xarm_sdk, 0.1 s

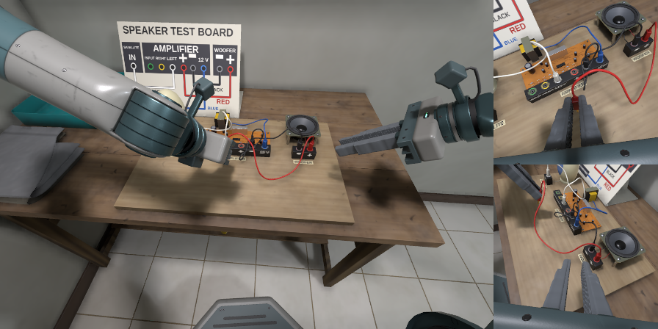R 456 -242 956, 43 57 -70, 80 -60 1, 19. L 493 35 911, 55 -27 -79, -44 -90 0, 11. Camera 131 -5 1290, 65 -3 -76, -5 -100 0
right.set_servo_cartesian([456.3, -242.0, 955.8, 179.6, -45.4, 53.3])
right.set_gripper_position(126)
left.set_servo_cartesian([493.0, 35.4, 911.1, -180.0, -37.5, -26.2])
left.set_gripper_position(72)

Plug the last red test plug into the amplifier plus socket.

right.set_servo_cartesian([456.4, -241.9, 955.9, 179.6, -45.4, 53.3])
left.set_servo_cartesian([500.9, 30.7, 910.6, -179.8, -39.6, -25.8])
left.set_gripper_position(0)
